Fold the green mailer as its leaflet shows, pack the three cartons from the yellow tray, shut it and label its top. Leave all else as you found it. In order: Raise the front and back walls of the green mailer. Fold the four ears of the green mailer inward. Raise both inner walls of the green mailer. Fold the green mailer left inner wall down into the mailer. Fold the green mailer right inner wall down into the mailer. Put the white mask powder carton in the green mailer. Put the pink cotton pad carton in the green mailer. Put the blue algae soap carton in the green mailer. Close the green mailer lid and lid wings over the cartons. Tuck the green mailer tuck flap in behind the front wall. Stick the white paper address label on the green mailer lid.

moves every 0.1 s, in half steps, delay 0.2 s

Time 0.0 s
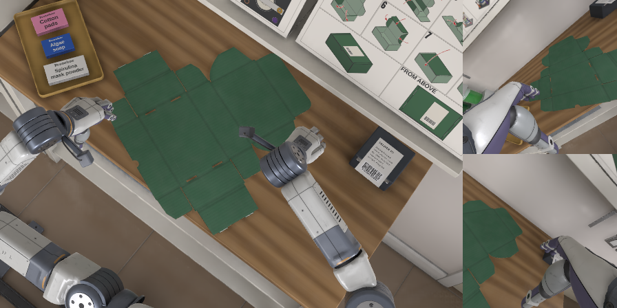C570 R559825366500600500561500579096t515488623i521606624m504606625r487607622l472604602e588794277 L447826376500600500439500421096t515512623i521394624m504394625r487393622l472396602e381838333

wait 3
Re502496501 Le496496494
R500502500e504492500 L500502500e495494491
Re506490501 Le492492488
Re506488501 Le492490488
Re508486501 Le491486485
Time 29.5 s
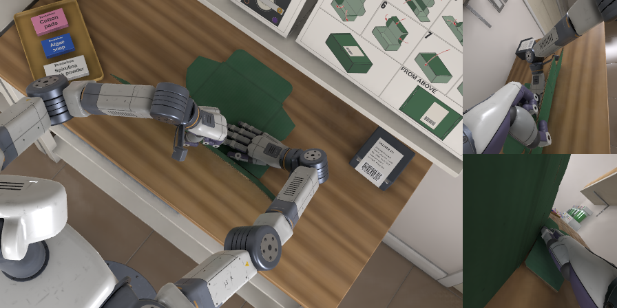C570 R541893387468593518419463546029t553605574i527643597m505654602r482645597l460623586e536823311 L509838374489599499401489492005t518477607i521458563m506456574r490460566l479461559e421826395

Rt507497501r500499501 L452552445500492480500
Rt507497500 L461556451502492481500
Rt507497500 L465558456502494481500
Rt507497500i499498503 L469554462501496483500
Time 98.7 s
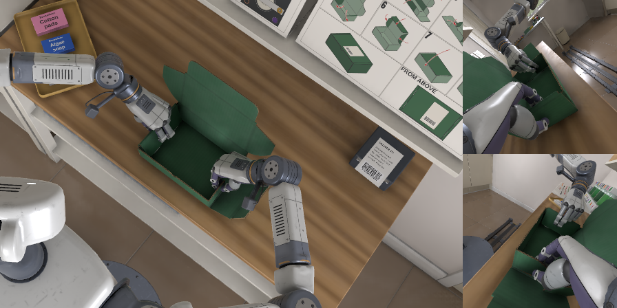C570 R521870360482597486419493558000t514537624i523550624m504550624r490543556l478542551e556818276 L480870395514599495419514557015t516468623i523438624m506437623r490457555l478460554e377810408

L494516499t501484495i499505499m500504499l500500499
L494510499495500506500t501483495i499505499m500505499
Rt502523490m501488493 L496516498499500508500t502482494i500506498m500506498r500500502
L498522495501500512500t502481493i499507498m499507498r500500501l500499499
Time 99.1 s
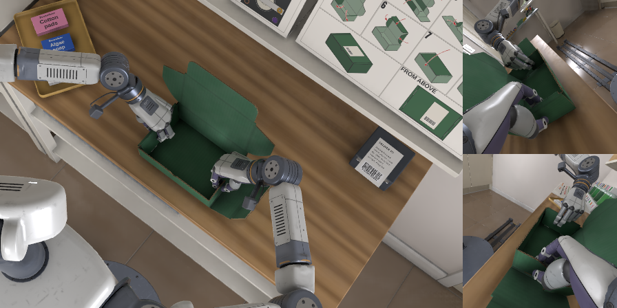C570 R521871360481597486419493558000t514537624i523550624m504550624r490543556l478542551e556818275 L479870395508600497419509558009t516465623i523441624m506440623r490457556l478459553e378809409

L498524495t502480492i499507498m499507497
R501502503500500500500m499489494 L498522495497498507500t502479492i499507498r500500501
Lm500506498
Ll501500499
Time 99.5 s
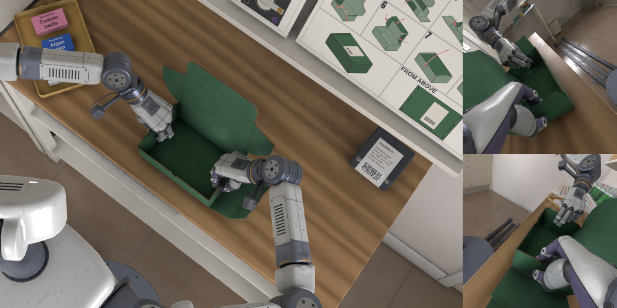C570 R521871360481597486419493558000t514537624i523550624m506550624r490543556l478542551e556818276 L479870395504600499419504558005t515464623i522444623m505443623r490457555l478458552e380808410

Lr500501501
hold
Lm500505497
R503504503
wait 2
R500502504t501518493i499495497m500491495
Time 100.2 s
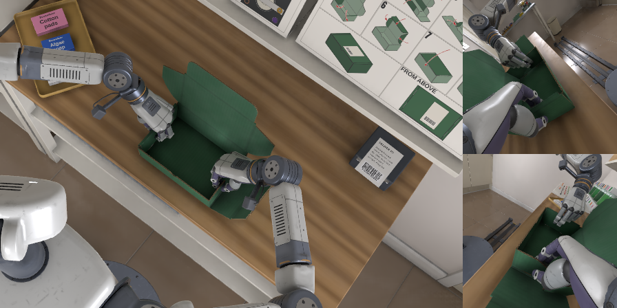C570 R521871360482597486419493558000t514538624i523550624m505550625r490543556l478542551e556818276 L479870395504600499419503558004t515464623i522445623m506444623r490456555l478458551e380808410

R500500504t500506498i500498499m500497498
Rt500499500i500501500m500501500
R501498503t500497500i500503500m500503500
Rt500496500i500505500m499505500
R499494502500500500500t500484500i500519501m500521500r500498503l500498504
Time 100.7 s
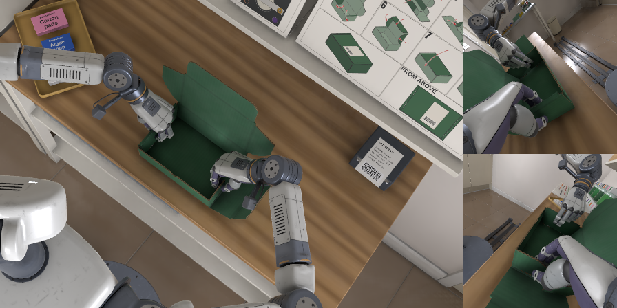C570 R521871360482597486419493558001t514536624i523552624m505551625r490543556l478542551e556818276 L479870395504600499419503558004t515464623i522445623m506444623r490456555l478458551e380808410

R499478502t500484500r500498506l500499503 Lr500500501
R501456503503500497500t501489500i500513500m501514500r500500505l501498506
R505438504508504493500i500505500r500500503
R509426504513508486500r500500502l500500503
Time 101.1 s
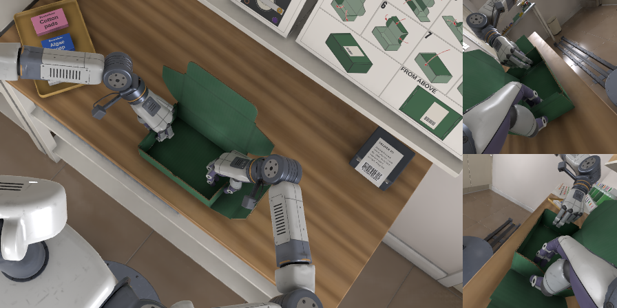C570 R521867360482597486419493558034t514521624i523569625m505570625r490541560l478540554e557817275 L479870395503600499419503558004t515464623i522445623m506444623r490456555l478458551e380808410

R513422501518510484500t500501500r500500502l500500502
R521422496524510487500t500502500r500500502l500500502
R536438483527508503500m501500500r500500502
R552458467529504519500
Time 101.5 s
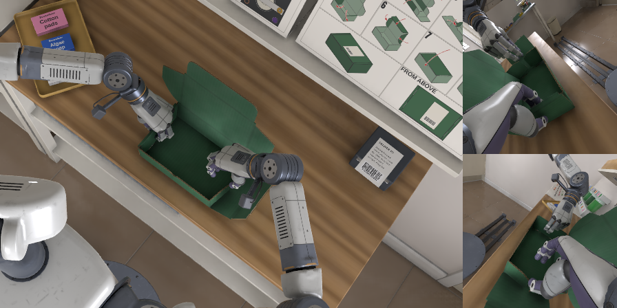C570 R523851361491600498421494562038t515519624i523572625m506573625r490541563l478539558e560810268 L479870395504600499419504558004t515464623i522445623m506444623r490456555l478458551e380808410

R563476454528502530500r500499501
R570488448530500536500r500499501
R574502443531500538500e484506423
R577514441531500538500e482510437
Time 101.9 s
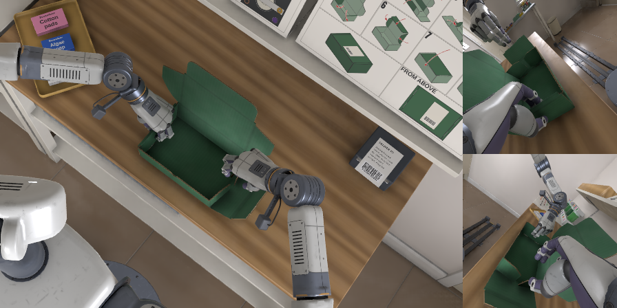C570 R533842354478596519426471561037t515521624i523572625m507573625r490541565l478539559e560809251 L479870395504600499419503558004t515464623i522445623m506444623r490456555l478458551e380808410

R579522437529500537500e480518456
R575524442527500537500e480526476
R548518462518500523500
hold
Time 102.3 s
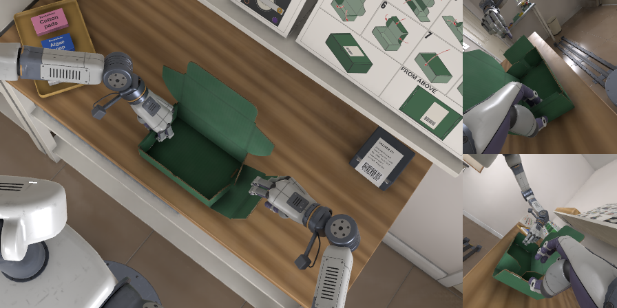C570 R548844342454580538438440551037t515521624i523572625m507573625r490540566l478539559e556812240 L479870395504600499419503558004t515464623i522445623m506444623r490456555l478458551e380808410

R501502503
hold
R501508503
R503534503
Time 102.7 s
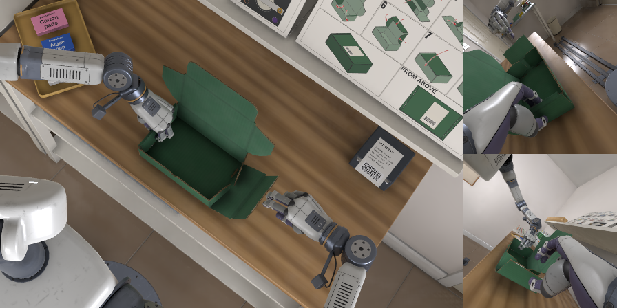C570 R552845339449574543442433547037t515521624i523572625m507573625r490540566l479539559e555813240 L479870395504600499419504558004t515464623i522445623m506444623r490456555l478458551e380808410

R502562505
R502576505
R502578505
R505578504e490530526
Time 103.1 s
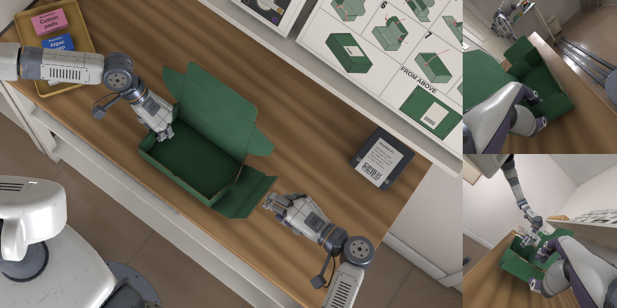C570 R552853339449575543442433547037t515521624i523572625m507573625r490540566l478539559e554818243 L479870395503600499419503558004t515464623i522445623m506444623r490456555l478458551e380808410

R499572508e491528529
R475546526e490524522
R450514543e492516512
R445480543
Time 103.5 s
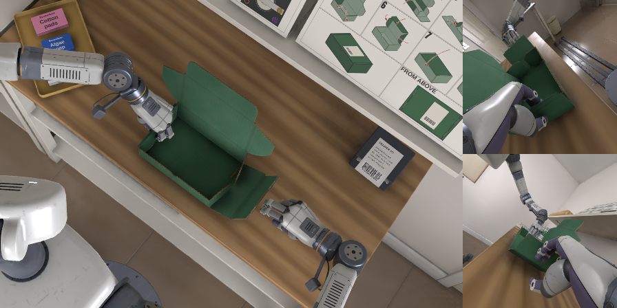C570 R551868340448574543442433547037t515521624i523572625m507573625r490540566l479539559e551824248 L479870395503600499419503558004t515464623i522445623m506444623r490456555l478458551e380808410

R455458537498500499500
R462444531495500496500
R462442531493500492500
R458446534492500490500m500500501
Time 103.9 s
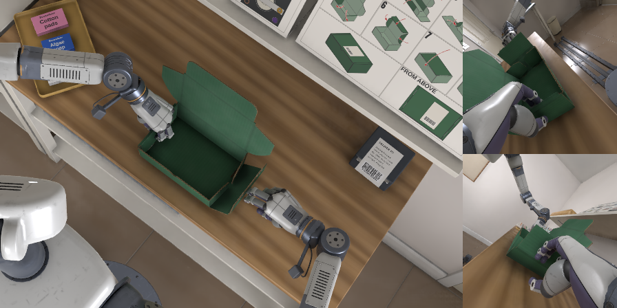C570 R541863348449575542442434548037t515521624i523572625m507573625r490540566l479539559e552824248 L479870395504600499419503558004t515464623i522445623m506444623r490456555l478458551e380808410

R454456538492500490500
R453470540493500490500e513484519
R453484540494500493500i501501500
R459500538494500493500
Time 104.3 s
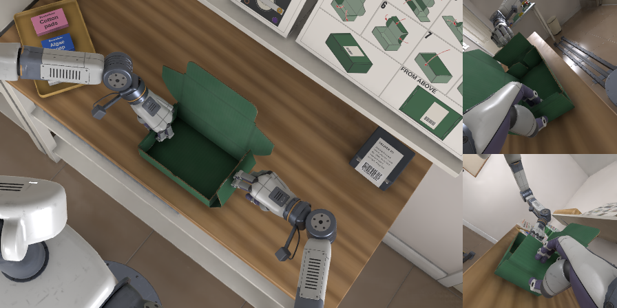C570 R532853355455581537437442551036t515521624i523571625m507573626r490540566l479539559e555820250 L479870395503600499419503558004t515464623i522445623m506444623r490456555l478458551e380808410

R463512534493500492500i501502500
R474530523492500490500
R487540514490500489500
R494542508487500485500
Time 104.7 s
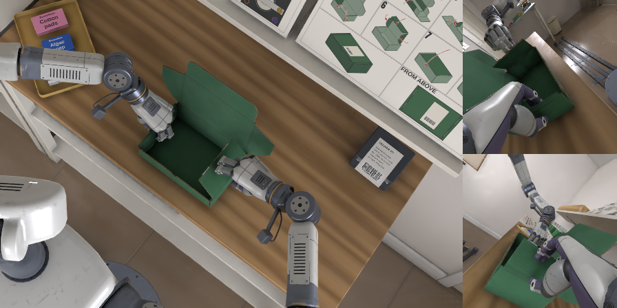C570 R523853362460585533434448554037t515521624i524572625m507572626r490540566l479539559e555820256 L479870395503600499419503558004t515464623i522445623m506444623r490456555l478458551e380808410

R495538506485500480500i499500500m500499499
R494534508480500476500
R494530508477500474500t500503500i499499500m499497499
R494526508477500472500t500507499i500497499m500496499r500500498l500500499e515474535
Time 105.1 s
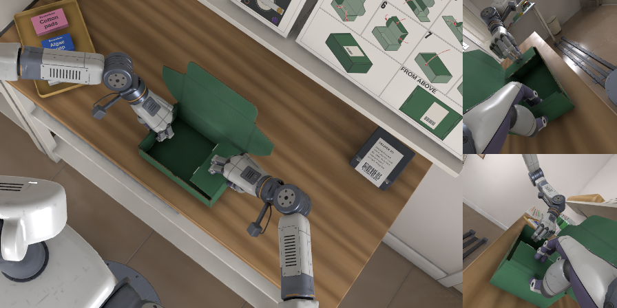C570 R522861363471592525428462558038t515521624i524573625m507574625r490540566l479539559e556819260 L479870395503600499419503558004t515464623i522445623m506444623r490456555l478458551e380808410

R495522506479500473500i500497500r500500497l500500498
R498514505486500483500m500497500l501500497
Rt501507499r500500497
Rt501508499i500498500m500498500r500500497l501501498
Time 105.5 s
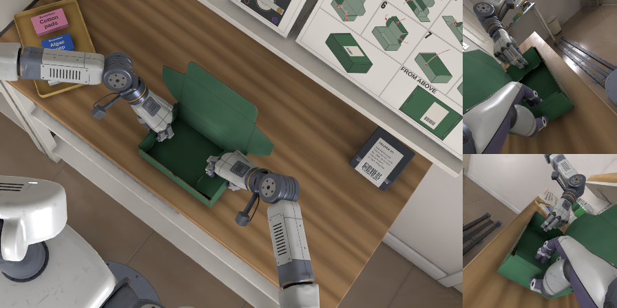C570 R521866363489599510423485562033t515522624i523570625m507570624r490540563l478539558e559815267 L479870395503600499419503558004t515464623i522445623m506444623r490456555l478458551e380808410

Rt501507499l500500498
Rt500504500i500499500m500499500r500501497l500500498
Rt500503500i500501500r500501498l500501498
R498504504501500503500t500505499i500499500m500498500r500501500l500501500
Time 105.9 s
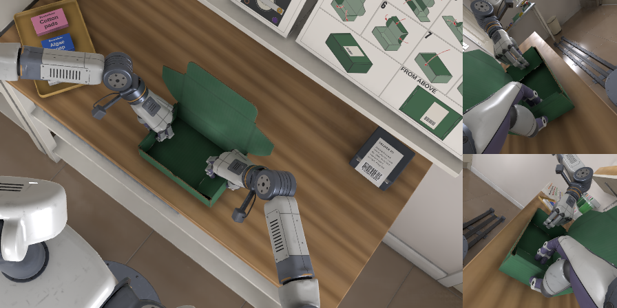C570 R522866363490599509423487563031t515523624i523569625m507570624r490540560l479540555e559815267 L479870395503600499419503558004t515464623i522445623m506444623r490456555l478458551e380808410

R499504502505500509500t501514497i499496499m500495499
R503504499509500513500t501516497i499495499m499495499r499501500
R503504499510500516500t502518496i500494499m499493498l500500499
R503504499510500516500t502518496i500494499m500493498r500500499
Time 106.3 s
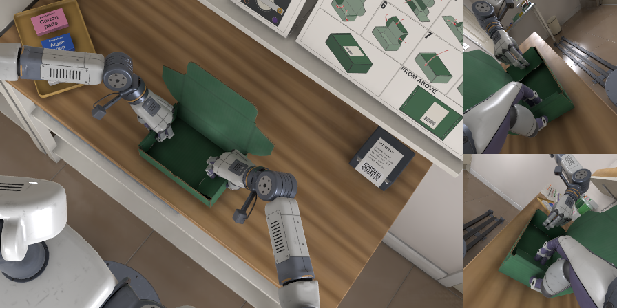C570 R522866363486598512424482562028t515525624i523567625m506568624r490542560l479541554e558816265 L479870395503600499419503558004t515464623i522445623m506444623r490456555l478458551e380808410

R502502501512500517500t502518495i500494498m500493498r500500499
R499502502513500515500t502518495r500500499
R499502502513500515500t503518495i499496499r500501499l500501499
R499502502512500517500t503518495m500496499r500501499
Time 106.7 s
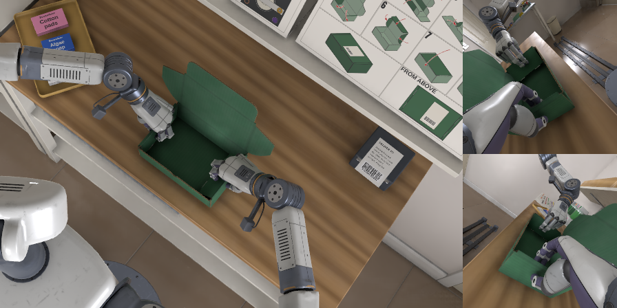C570 R523866362477595519426470560019t515529623i523563623m506563623r490542559l478541553e557818261 L479870395503600499419503558004t515464623i522445623m506444623r490456555l478458551e380808410

R499504502512498517500t503519494i499496499m500495498r500501498l500501499
R499506502511500514500t503519494i500495499m500494498
R496512505507500510500i500494498l501500499
R493520506t503518494m499493497
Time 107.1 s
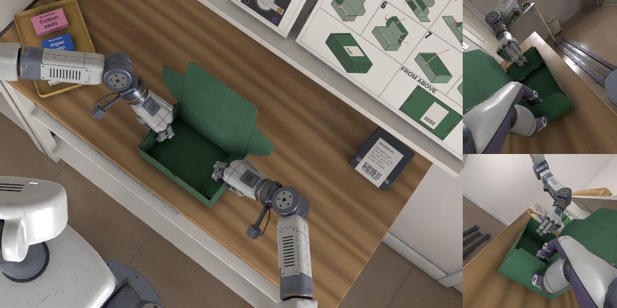C570 R523866362468591526429459557017t515531623i523563624m506564624r490543557l478542552e555821258 L479870395503600499419503558004t515464623i522445623m506444623r490456555l478458551e380808410

R491528505
R489536506l500500499
R486542507
R485548509497498501500
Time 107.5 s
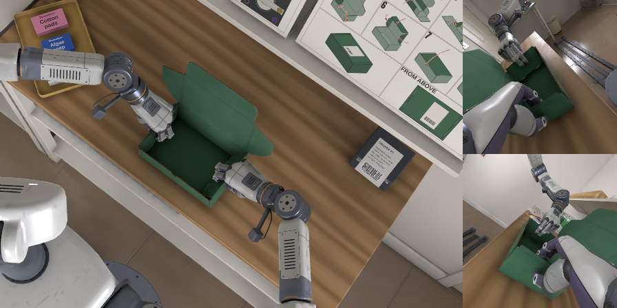C570 R524868362467590528430457557014t515535621i523564624m506564624r490543556l478542551e554823258 L479870395503600499418503558004t515464623i522445623m506444623r490456555l478458551e380808410

R485542509492500494500e499504513
R501504507500500500500 L501504507500500500500
hold
R500504509501500507500t502513496r500500499 Li499506498
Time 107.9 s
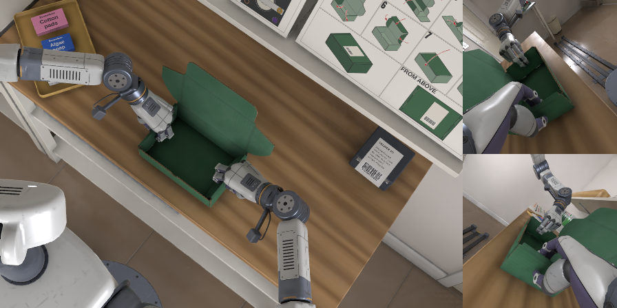C570 R524869361470591528429459557012t515536621i523563624m505563623r490543557l478542551e554822258 L479870395503600499419503558004t515463623i522444623m506444623r490456555l478458551e380808410

Rt502515496i499491498m500490497
hold
Rt503515495
R494512504497500497500 L501510498497500501500
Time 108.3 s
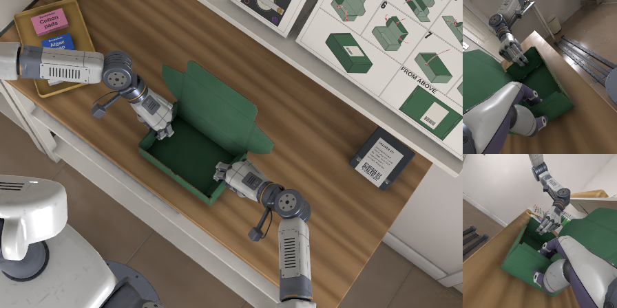C570 R524868362468591528430458557012t515537622i524563624m506563624r490543556l478542551e554822258 L479870396503600500419503558004t515463623i522444624m506443623r490456556l478458551e379808410

R490520507491500491500 L501516498496498500500
R488528508486498487500 L502520496495498502500
R484536510482498485500 L502526496
R482540510482498485500 L503528497495500502500
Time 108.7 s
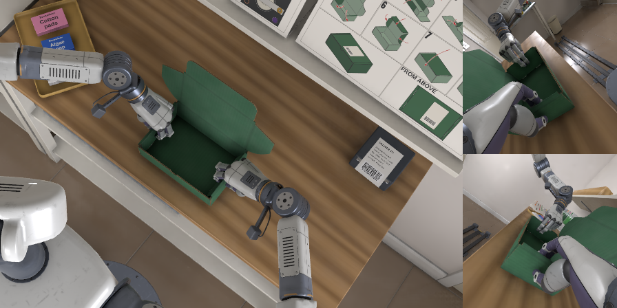C570 R524869362474593524427465559009t515537621i523561624m506561624r490543555l478542550e555821260 L479870396504600499418504557004t515463623i522445623m506444623r490456555l478458551e380808410

R483540508483498488500i499497499m500496498 Lt503478491
R483540508483498490500 L501528498
R486540507483498490500
R486540507481498489500
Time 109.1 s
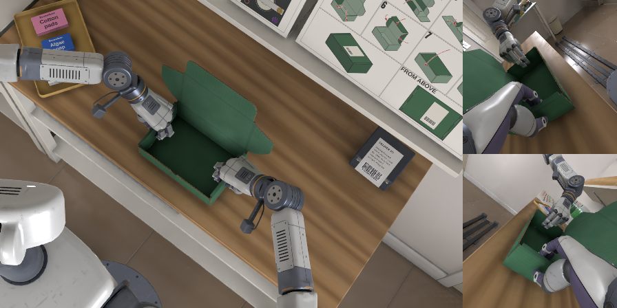C570 R524869363485597516424478561005t515537621i522557623m506557622r490543554l478542550e557818263 L479870396504600499418504557004t515464623i522445623m506444622r490456555l478458551e380808409

R487542505480498491500
R492530503485500495500
R497512501
R500508500
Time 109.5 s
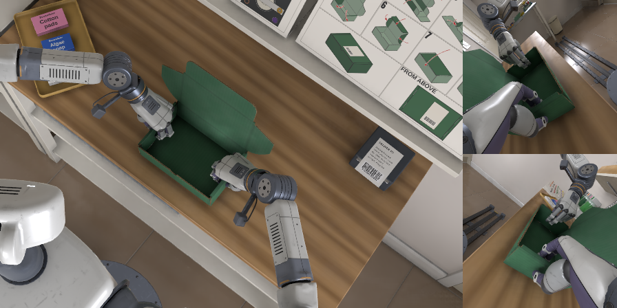C570 R524870363494599509423490563005t515536622i522556622m506556622r490543554l478542550e558816267 L479870396504600499418504557004t515464623i522445623m506444622r490456555l478458551e380809409

R499508502t503519494i500495499m500494499
Rm500493498
Ri499493498 L501528498494498504500
Rt503519493m499492497
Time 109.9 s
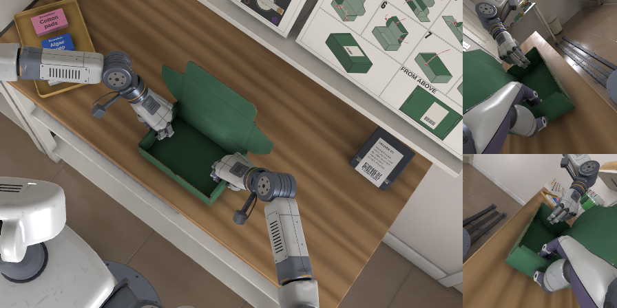C570 R524869363494600507423491563005t514537622i523556623m506557623r490543555l478542551e558815267 L479870396504600499418504558004t515464623i522445623m506444622r490456555l478458551e380808410

hold
R501514503 L499530502
R503522503497498501500 L498532505493500501500
R505530502496498500500 L498534510492498499500
R507536503494500499500 L496536514491498500500
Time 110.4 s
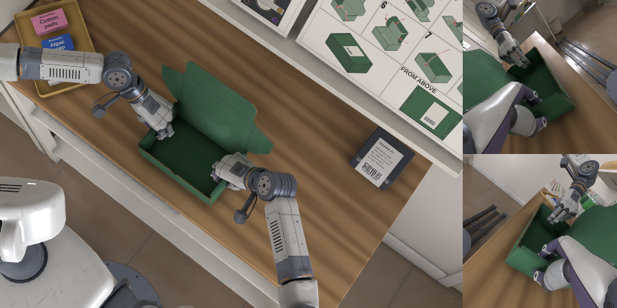C570 R524869362493600507423490563004t514537623i522556623m505557623r490543555l478542551e558815267 L479870396504600499418504557004t515464623i522445623m506444622r490456555l478458551e380809409

R506544505492500499500 L499544513494498504500
R504550506489500495500 L503550508498498510500
R502554505487502494500 L503556508499496513500
R502556505 L501558507
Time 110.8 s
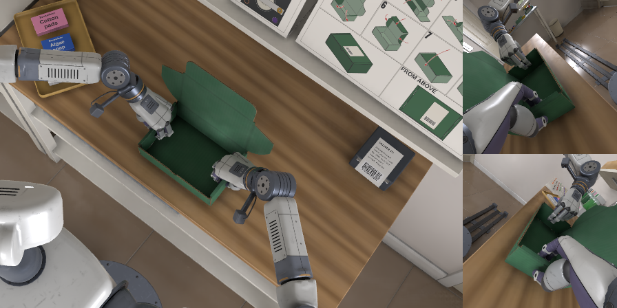C570 R524870363496600507422493562004t515537622i522556623m505557623r490543554l478542550e558815269 L479870396506600499419506558004t515464623i522445623m506444623r490456556l478458551e380809409

R503556503 L501554507492498507500
L500554509
hold
R504552502 L499552508
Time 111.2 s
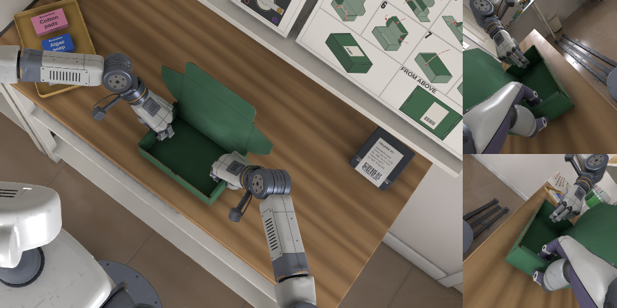C570 R524871363500600505422497563004t515536623i522555623m505556623r490543553l478542550e558815270 L479871396504600502418502558004t515465623i522446623m506445622r490456555l478458550e381809409

hold
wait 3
R505542504492500507500 L501542507
R504528506493500510500 L503528508489498504500
R503524508 L506524507
